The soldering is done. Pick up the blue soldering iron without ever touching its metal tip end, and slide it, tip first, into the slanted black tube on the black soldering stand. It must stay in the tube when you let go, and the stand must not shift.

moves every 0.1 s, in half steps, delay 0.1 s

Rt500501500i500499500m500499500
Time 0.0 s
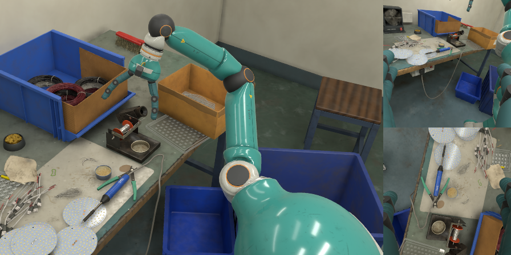C538 R469697529468590471406474522126t500425646i512574647m488574647e548689557 L509711382465513593593489536126t500575645i512426647m488426647e547774313

R485494498503502497500t500509500i500491500m500491500
R461488492507504493500t500512500i500488500m500488500
R451490487509504492500t500511500i500489500m500489500
R458496486507502493500t500508499i500490499m500490499
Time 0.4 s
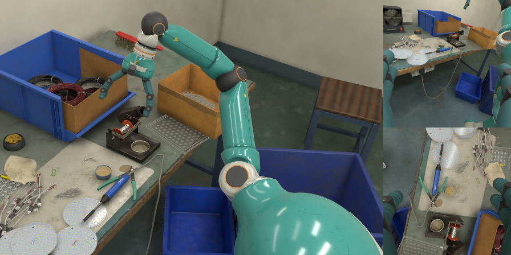C538 R464696528470592475406476523111t500435646i512564647m488564647e542688556 L509711382465513593593489536126t500575645i512426647m488426647e547774313

R467498487506500495500t500507500i500489500m500489500
R468498485503498495500t500506500i500489500m500489500
R468500485503498495500t500506500i500488500m500488500
R467502481502498496500t500507500i500489500m500489500
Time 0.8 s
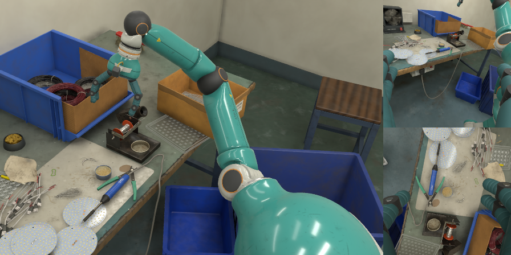C538 R457696525475594478405480522091t500443646i512551647m488551647e528689553 L509711382465513593593489536126t500575645i512426647m488426647e547774313

R459508469500494494500t500508500i500489500m500489500
R450520456496488493500t500508500i500490500m500490500
R446536449492484494500t500509500i500495500m500495500
R452548446488482495500t500509500i500496500m500496500
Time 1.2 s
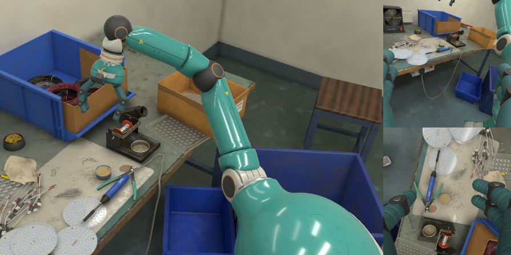C538 R448699517481595476403485516069t500452646i512539647m488539647e524680545 L509711382465513593593489536126t500575645i512426647m488426647e547774313

R466560450485482498500t500509500
R476568455482484500500t500501500i500496500m500496500
R486576467479488503500t500508499i500490499m500490499
R497582479477492504500t500503499i500498499m500498499
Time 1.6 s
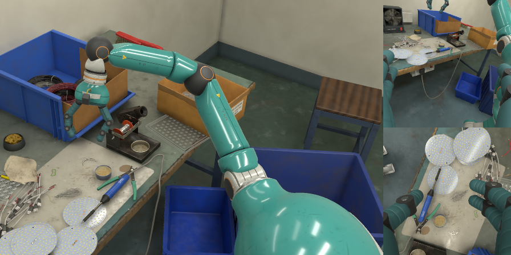C538 R441712507486592463401488506058t500460646i512535647m488535647e518682543 L509711382465513593593489536126t500575645i512426647m488426647e547774313

R508580488477496504500t500511498i500495499m500495499
R512570495481498506500t500500501i500505500m500505500e477654555
R511562501484502506500t500498501e487640536
R518564511486508505500t500496501e506636527
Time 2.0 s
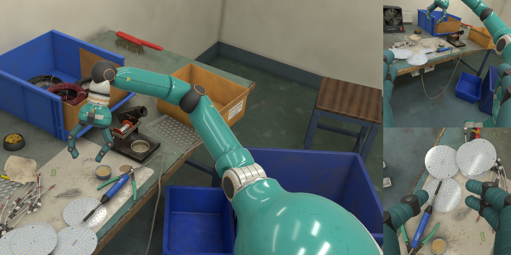C538 R442728504484585449401484505049t500466645i512532646m488532646e515708555 L509711382465513593593489536126t500575645i512426647m488426647e547774313

R526572520484510506500e521642521
R529576530483514508500e542638516
R532572536483518508500
R536568540485520508500
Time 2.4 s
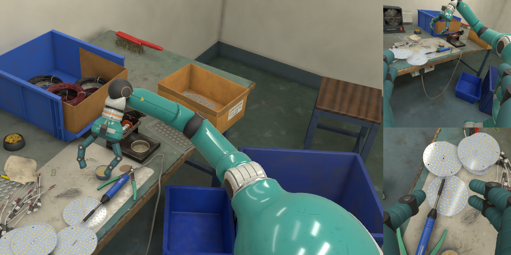C538 R448745510472575440404479519055t500463646i512535646m488535646e523744561 L509711382465513593593489536126t500575645i512426647m488426647e547774313

R537564542488520508500
R537560545490522507500
R537556547490524507500
R532548544491522505500
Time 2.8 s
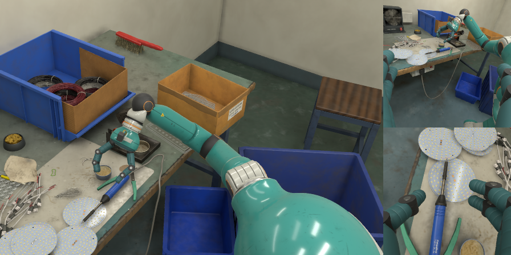C538 R455756518460569440409476534055t500463646i512536646m488536646e535760560 L509711382465513593593489536126t500575645i512426647m488426647e547774313

R525538537493516504500
R516524524496510501500
hold
hold
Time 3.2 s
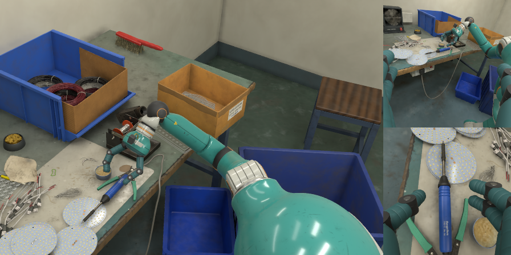C538 R460763525451565442414476545055t500463646i512536646m488536646e548770557 L509711382465513593593489536126t500575645i512426647m488426647e547774313

R500500497500500500500
hold
R500504500t500505500i500495501m500495501
R494518500
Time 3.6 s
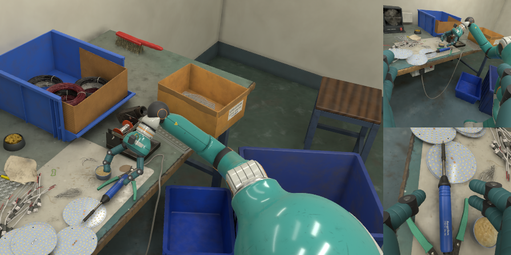C538 R460763525451565442414476545055t500463646i512535646m488535646e548770557 L509711382465513593593489536126t500575645i512426647m488426647e547774313

R490536498t500505500i500495500m500495500
R488548495t500506500i500495500m500495500
R486552494t500502499i500498499m500498499
R488548492500498503500t500508498i500493499m500493499
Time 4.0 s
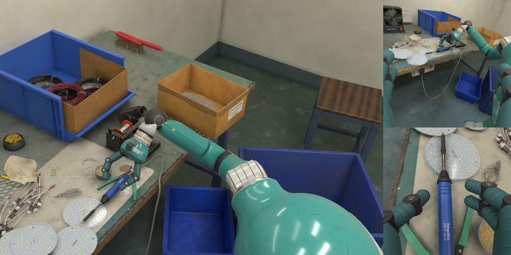C538 R458771524451565442414476545042t500470646i512530647m488530647e549773555 L509711382465513593593489536126t500575645i512426647m488426647e547774313

R491540492t500502500i500497500m500497500
R495530494500500500500t500506499i500496499m500496499
R496520496t500499500i500500501m500500501
Rt500499500
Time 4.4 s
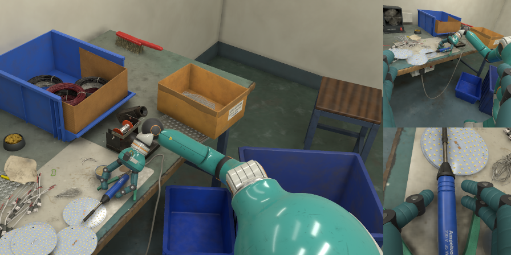C538 R456779522451564441414475545033t500475645i512525646m488525646e550777553 L509711382465513593593489536126t500575645i512426647m488426647e547774313

Rt500497501
Rt500502502i500495500m500495500
Rt500509502i500487500m500487500
Rt500510501
Rt500504499i500496499m500496499
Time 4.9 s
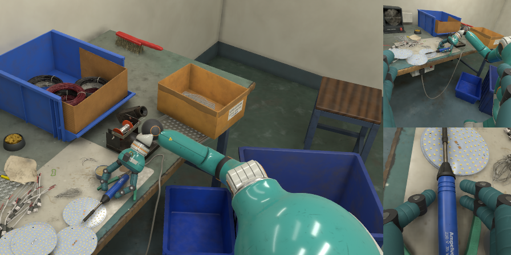C538 R456779522451564441414476545026t500478645i512522647m488522647e550777553 L509711382465513593593489536126t500575645i512426647m488426647e547774313

Rt500510495i500492496m500492496
Rt500517491i500488494m500486493
R500500500t500517492m500485494
R500488500t500514494i500490496m500487495
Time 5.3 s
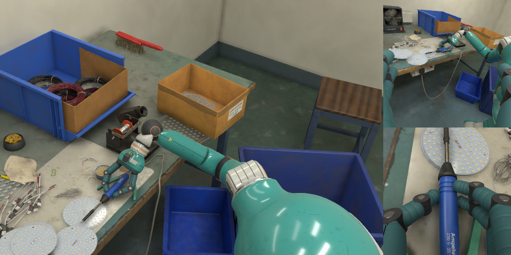C538 R456780522451564441414475545015t500484644i512515646m488517646e550777553 L509711382465513593593489536126t500575645i512426647m488426647e547774313

R500474500t500515494i500489496m500486495
R500454500
R500446500
R500464500t500518492i500487495m500484494
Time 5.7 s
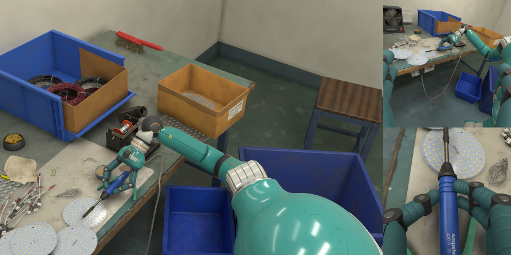C538 R456773522451564441414475545015t500483644i512515646m488517646e547773555 L509711382465513593593489536126t500575645i512426647m488426647e547774313

Rt500520491i500485494m500482493
R500498500t500522489i500483493m500480492
hold
Rm500481492
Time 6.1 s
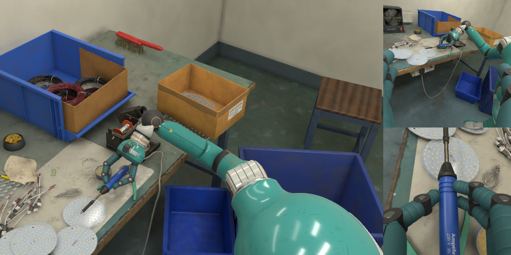C538 R456770522451564441414476545015t500484644i512515646m488517646e547772556 L509711382465513593593489536126t500575645i512426647m488426647e547774313

hold
hold
hold
hold
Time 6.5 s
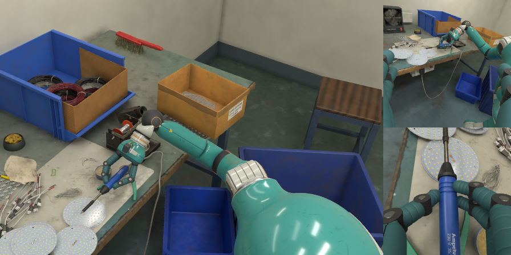C538 R456770522451564441414475545014t500484644i512515646m488517646e547772556 L509711382465513593593489536126t500575645i512426647m488426647e547774313

R504484504495508494500
R509468510489518491500e500494503
R515458514485522486500
R517454517481526485500
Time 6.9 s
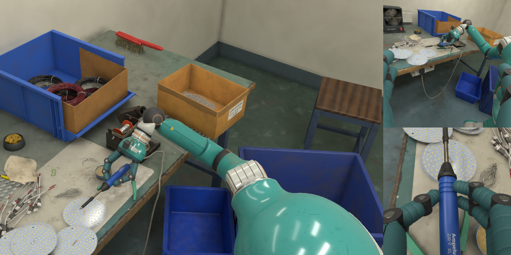C538 R457766523450564442416480551014t500484644i512515646m488517646e547772556 L509711382465513593593489536126t500575645i512426647m488426647e547774313

R521454521481528485500
R523454523483528483500
R524456524483526483500
R527460527481526485500
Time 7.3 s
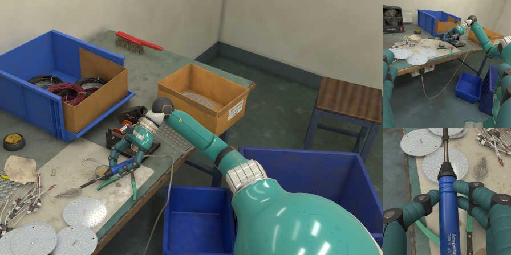C538 R461756528445562444427498569014t500484644i512515646m488517646e550768558 L509711382465513593593489536126t500575645i512426647m488426647e547774313

R530462527481528485500
R530462527483528483500
R531464529481526482500
R531466531480526483500
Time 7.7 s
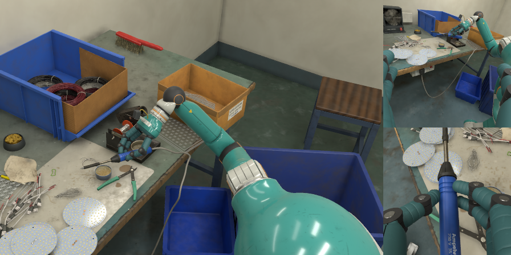C538 R467748533441561447444516581014t500484644i512515646m488517646e554765560 L509711382465513593593489536126t500575645i512426647m488426647e547774313

R532468533481528485500
R532470533483528483500
R534472532483528483500
R533474534481528485500
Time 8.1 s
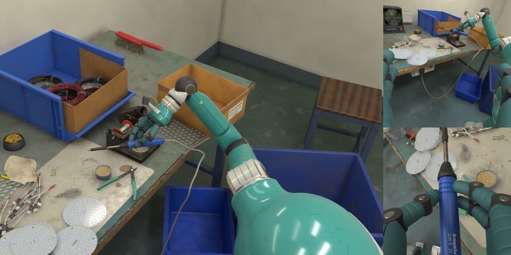C538 R474741541438561451465534587014t500484644i512515646m488517646e559761562 L509711382465513593593489536126t500575645i512426647m488426647e547774313

R535476536480526483500
R535474536481526482500t500521490i500484494m500480491
R535476536483528483500e542464508
R535478536481528485500e551464506
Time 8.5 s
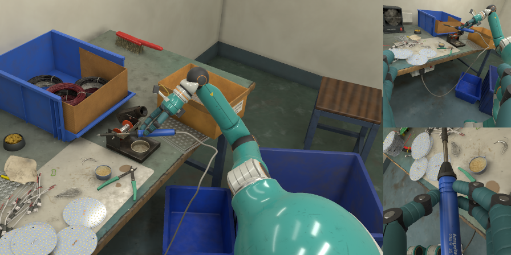C538 R482735549435562456491551586014t500484644i512515646m488517646e567755564 L509711382465513593593489536126t500575645i512426647m488426647e547774313

R536480537481526485500e541468504
R535482539481526482500
R533484540481528482500e534470502
R535486539483528483500e548458500
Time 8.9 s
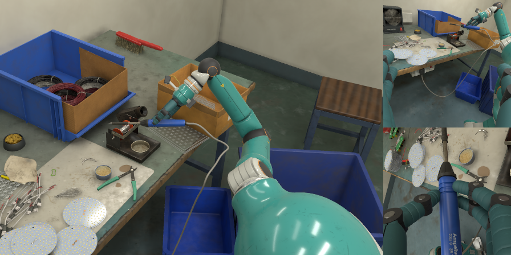C538 R490731558434564461515562577014t500484644i512515646m488517646e575749564 L509711382465513593593489536126t500575645i512426647m488426647e547774313

R536486540483528483500e547458498
R534488542480528483500e537468496
R533492543481528485500
R533494543483526483500
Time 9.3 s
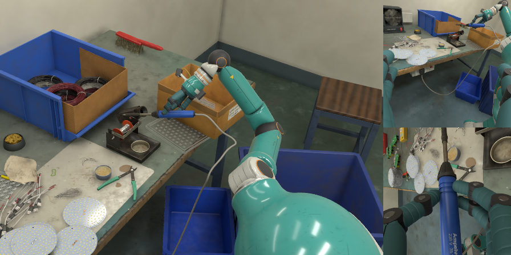C538 R497728566434566465535568564014t500484644i512515646m488517646e582743564 L509711382465513593593489536126t500575645i512426647m488426647e547774313

R532496544481526482500e526470496
R530502546480528483500t500520491e539456492
R526508547481528485500e533458492
R522512545483526483500
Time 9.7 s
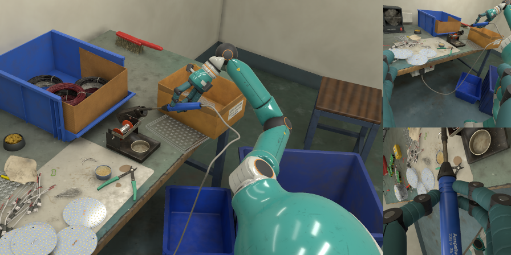C538 R504728575435570469555571545014t500484644i512515646m488517646e589735562 L509711382465513593593489536126t500575645i512426647m488426647e547774313

R515516538485524486500
R510518529488518489500
R505512517493510493500
hold
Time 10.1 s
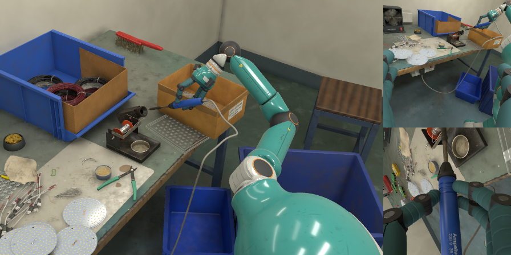C538 R507731584437572471568569526014t500484644i512515646m488517646e592731562 L509711382465513593593489536126t500575645i512426647m488426647e547774313

hold
hold
hold
hold
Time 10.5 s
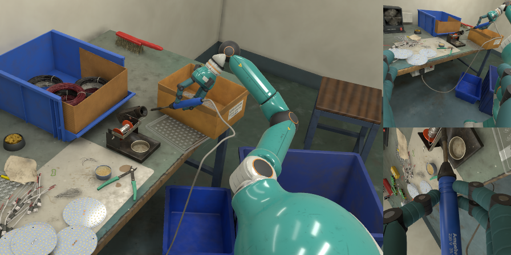C538 R507732585438573472569568525014t500484644i512515646m488517646e591731562 L509711382465513593593489536126t500575645i512426647m488426647e547774313

R501498499499500501500
hold
R500500500
hold
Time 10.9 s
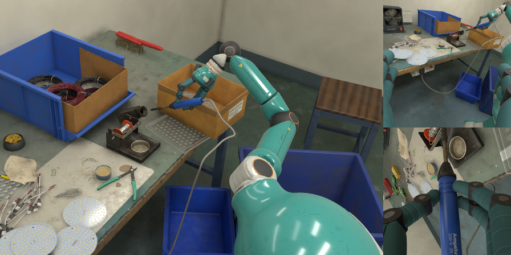C538 R508732584437573472568569524014t500484644i512515646m488517646e592731562 L509711382465513593593489536126t500575645i512426647m488426647e547774313

hold
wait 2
R490506509497500497500
R476512519495498494500
R469520522
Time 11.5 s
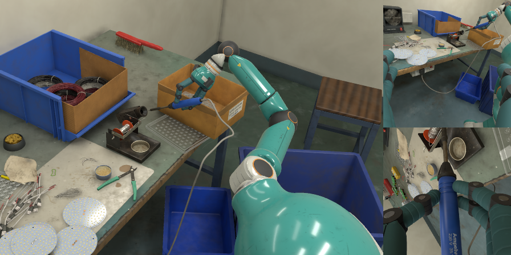C538 R506733586438573471569568524014t500484644i512515646m488517646e591731562 L509711382465513593593489536126t500575645i512426647m488426647e547774313

R468524521
R466526519
R461528522
R456534526
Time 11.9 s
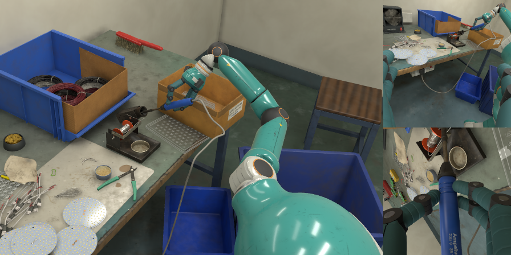C538 R497739591439573469570567524014t500484644i512515646m488517646e582731565 L509711382465513593593489536126t500575645i512426647m488426647e547774313

R452536527
R453536526
R456534526
R463528522
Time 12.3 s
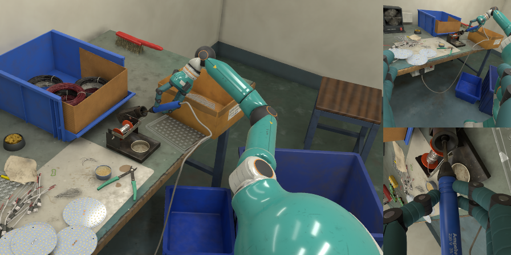C538 R487747597439573469570568524014t500484644i512515646m488517646e573732568 L509711382465513593593489536126t500575645i512426647m488426647e547774313

R468524518
R475518514
R482512510
hold
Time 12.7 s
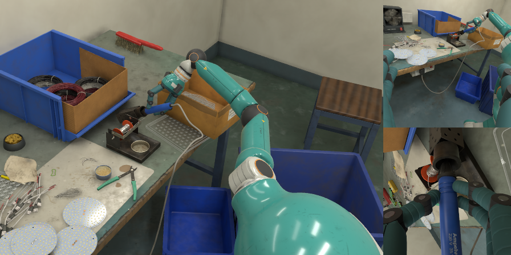C538 R482751600439573469570567524014t500484644i512515646m488517646e568732568 L509711382465513593593489536126t500575645i512426647m488426647e547774313

R499502501
hold
Rt500519492i500485494m500479490
hold
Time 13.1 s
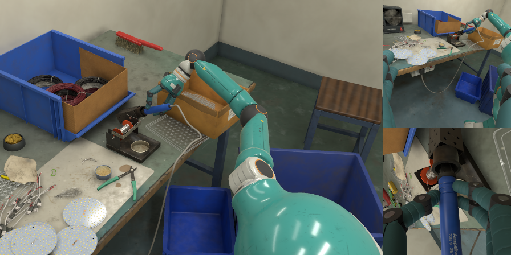C538 R482752601439574470570567524014t500484644i512515646m488517646e568732569 L509711382465513593593489536126t500575645i512426647m488426647e547774313

R499498499
hold
hold
hold
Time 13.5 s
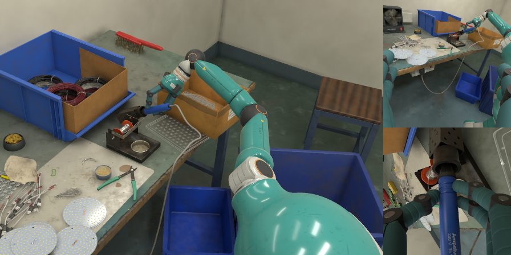C538 R482751600439574470570567524015t500484644i512515646m488517646e568732569 L509711382465513593593489536126t500575645i512426647m488426647e547774313

hold
R500500500500500500500
hold
Rt500513495i500490497m500485494
Rt500504499i500497499m500496499
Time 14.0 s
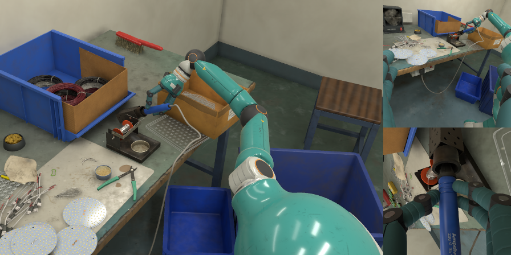C538 R482751600439574470570567524015t500484644i512515646m488517646e568732569 L509711382465513593593489536126t500575645i512426647m488426647e547774313

Rt500499500i500501500m500501500
Rt500498500i500503500m500502500
R500500500t500497499i500504500m500502499
Rt500495500i500506500m500503499
